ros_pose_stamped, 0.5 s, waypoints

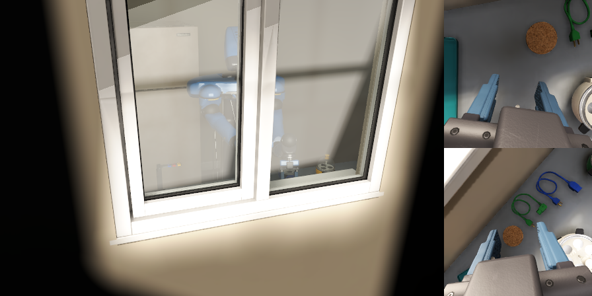R 773 -168 348, 48 -24 -85, -60 -79 -11, 56. L 724 16 200, 36 -10 -93, -36 -93 -4, 56. Base. Camera 2206 -817 1094, -88 28 -39, 30 95 0
right_pose: {position: {x: 0.7735, y: -0.1680, z: 0.3481}, orientation: {x: 0.906, y: -0.320, z: 0.276, w: 0.034}}
right_gripper: {position: 0.0564}
left_pose: {position: {x: 0.7243, y: 0.0161, z: 0.2001}, orientation: {x: 0.965, y: -0.181, z: 0.191, w: 0.016}}
left_gripper: {position: 0.0560}
base: {forward: 0.0000, left: 0.0000, turn_left: 0.000}

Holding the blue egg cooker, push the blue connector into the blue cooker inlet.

right_pose: {position: {x: 0.7732, y: -0.1678, z: 0.3482}, orientation: {x: 0.906, y: -0.319, z: 0.275, w: 0.033}}
left_pose: {position: {x: 0.7241, y: 0.0162, z: 0.2003}, orientation: {x: 0.965, y: -0.181, z: 0.191, w: 0.015}}
base: {forward: 0.0090, left: -0.1380, turn_left: -0.169}
